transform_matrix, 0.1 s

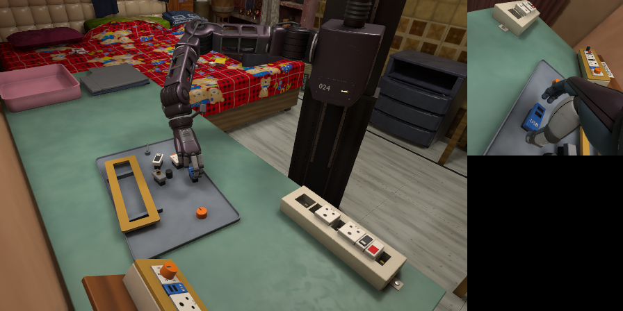R 505 -279 49, 0 0 -100, 60 80 0, 59, tips 13 3 104, 20 74 105, 5 75 105, -8 34 55, -18 33 50. Base. Camera 1048 108 568, -73 -35 -58, -46 89 4
matrix: -0.796 0.605 0.001 0.505 0.605 0.796 -0.003 -0.279 -0.003 -0.002 -1.000 0.049; gripper: 0.059; thumb: 0.013 0.003 0.104; index: 0.020 0.074 0.105; middle: 0.005 0.075 0.105; ring: -0.008 0.034 0.055; little: -0.018 0.033 0.050
base: 0.000 0.000 0.000

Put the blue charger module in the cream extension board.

matrix: -0.796 0.605 0.003 0.505 0.605 0.796 -0.003 -0.279 -0.004 -0.001 -1.000 0.039; gripper: 0.049; thumb: 0.013 0.008 0.104; index: 0.020 0.068 0.105; middle: 0.005 0.070 0.105
